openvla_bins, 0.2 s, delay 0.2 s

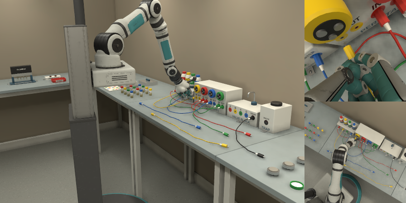R 247 -22 1988, 52 70 49, -70 68 -23, 21, tips 0 31 94, 10 -3 147, -4 -9 130, 7 -13 112, -9 -3 148. Base. Camera 578, -3 -96 -27

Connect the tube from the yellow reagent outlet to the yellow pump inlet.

131 127 130 127 130 132 41 128 128 128 128 128 128 128 128 128 128 128 128 128 128 128 128 128 128
